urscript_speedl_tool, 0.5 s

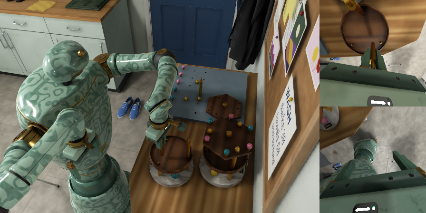R -291 771 502, 0 100 0, -41 0 -91, 110. L -36 813 601, 0 100 1, -54 0 -84, 15. Base. Camera 1016, -4 71 70, 100 5 0

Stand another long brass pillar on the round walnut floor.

speedl(in_tool([0.000, 0.001, 0.000, 0.00, 0.00, 0.00]), a=5) # right
rq_move(0) # right
speedl(in_tool([0.006, 0.054, 0.008, 0.01, -0.01, 0.07]), a=5) # left
rq_move(255) # left
set_base([0.000, 0.000, 0.000])
